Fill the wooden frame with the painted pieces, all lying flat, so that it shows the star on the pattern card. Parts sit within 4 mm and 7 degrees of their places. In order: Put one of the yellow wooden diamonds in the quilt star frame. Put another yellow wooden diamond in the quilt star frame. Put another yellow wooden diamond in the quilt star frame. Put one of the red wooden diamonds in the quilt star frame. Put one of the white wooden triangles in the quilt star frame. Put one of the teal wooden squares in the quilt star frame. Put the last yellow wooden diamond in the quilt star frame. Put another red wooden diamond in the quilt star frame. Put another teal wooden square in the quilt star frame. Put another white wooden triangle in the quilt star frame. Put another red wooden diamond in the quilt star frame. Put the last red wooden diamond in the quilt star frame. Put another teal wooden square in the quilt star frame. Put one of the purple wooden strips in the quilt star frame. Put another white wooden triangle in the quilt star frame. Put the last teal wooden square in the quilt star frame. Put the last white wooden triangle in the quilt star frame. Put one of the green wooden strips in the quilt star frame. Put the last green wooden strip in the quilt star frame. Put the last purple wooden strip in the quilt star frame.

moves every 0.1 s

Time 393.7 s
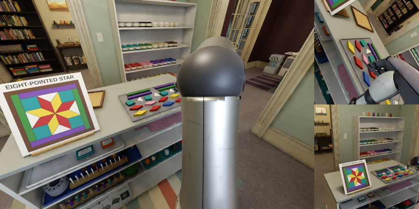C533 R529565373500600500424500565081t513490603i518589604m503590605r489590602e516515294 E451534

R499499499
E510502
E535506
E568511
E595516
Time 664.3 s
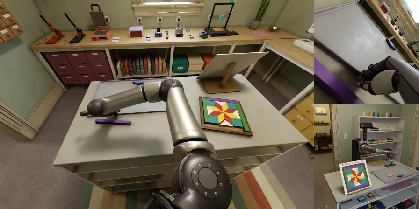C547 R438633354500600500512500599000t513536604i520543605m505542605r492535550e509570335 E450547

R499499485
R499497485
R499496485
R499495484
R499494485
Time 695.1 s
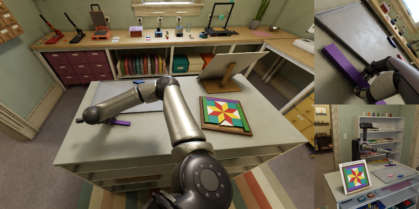C547 R437633346500600500512500599021t513522604i520556605m505556605r492534555e506567334 E450547

Rt499504500i500495500m500495500
Rt499499500i500495500m500499500
Rt500503499i500499499m500498499
Rt501509498i499497499m500496498r500500498
Rt502515495i499495498m500494497
Rt501515495r500500497
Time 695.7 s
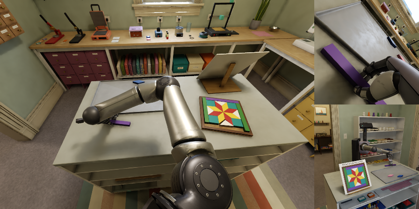C547 R437633346500600500512500599018t513523604i520553605m505553605r492534554e506567334 E450547

R500497499t501515496i499493498m499493497
R500488499t501513497r500500498
R500476496r500500498
R503467484500501500500r500500498
R508466468500502500500
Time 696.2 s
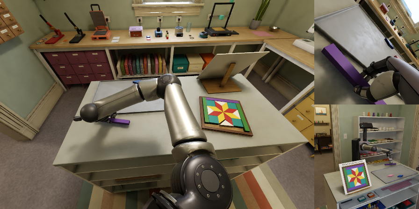C547 R437627345500600500512500599017t513524604i520553605m505553605r492534551e507565334 E450547

R512475451500503500500t501514496r500500498
R515487443500503500500
R514498447500503500500e489491496
R511504459r500501498e488488495
R506504475e491489496
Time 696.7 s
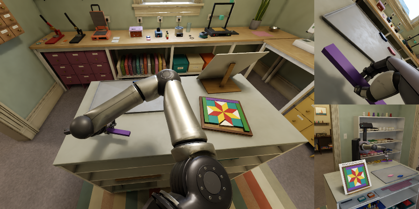C547 R443622325500600501516500599017t513524604i520553605m505553605r492534548e505560333 E450547

hold
hold
Rm500493498r500501500
hold
hold
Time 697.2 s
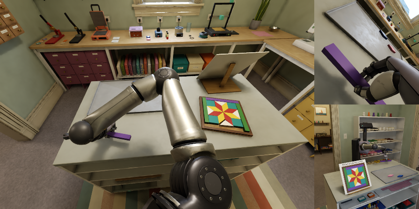C547 R443623322500600500517500599017t513524604i520553605m505553605r492536547e504558332 E450547

B497497500
B492492500
B486486500
B481481500
R503499499 B475475499
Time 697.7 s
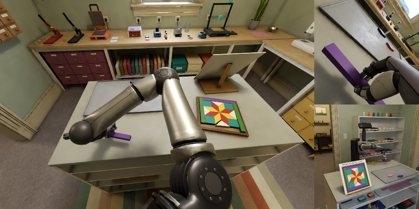C547 R444623322500600500517500599017t513524604i520553605m505553605r492536547e504558333 E450547

B470470499
B465465500
B461461500
B457457499
B454454499
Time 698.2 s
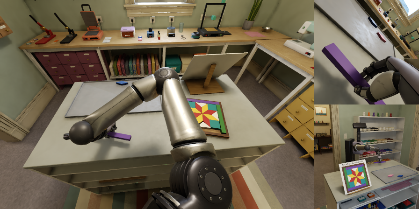C547 R444623322500600500517500599017t513524604i520553605m505553605r492536547e504558333 E450547

B451452500
B449450500
B448449499
B448448499
B447448499
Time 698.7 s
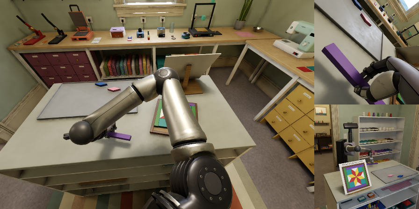C547 R443623322500600500517500599017t513524604i520553605m505553605r492536547e507558333 E450547

B448448499
B449449499
B452451500
B454454500
B457458499
